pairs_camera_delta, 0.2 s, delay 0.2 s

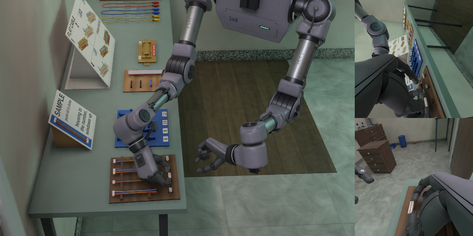R -27 200 1547, 66 52 54, -2 73 -68, 12, tips 15 27 108, 22 63 109, 5 44 67, -12 41 60, -27 38 55. L 69 151 1512, -74 56 37, 20 71 -68, 19, tips 15 -23 124, 23 -70 126, 5 -44 74, -11 -40 66, -27 -37 59. Base. Camera 1146, 1 -78 -62

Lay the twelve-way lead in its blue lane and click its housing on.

R: position x=+0 y=+7 z=+6 rotation rx=-0.1 ry=+0.0 rz=+0.1 grip=-12 thumb thumb_x=+1 thumb_y=+3 thumb_z=-1 index index_x=+0 index_y=-3 index_z=-1 middle middle_x=+0 middle_y=+0 middle_z=-1 ring ring_x=+0 ring_y=+0 ring_z=+0 little little_x=+0 little_y=+0 little_z=+0 | L: position x=+0 y=+0 z=+0 grip=+1 thumb thumb_x=+0 thumb_y=+0 thumb_z=+0 index index_x=+0 index_y=+1 index_z=+0 middle middle_x=+0 middle_y=+0 middle_z=+0 ring ring_x=+0 ring_y=+0 ring_z=+0 little little_x=+0 little_y=+0 little_z=+0 | base forward=+0 left=+0 turn_left=+0.0
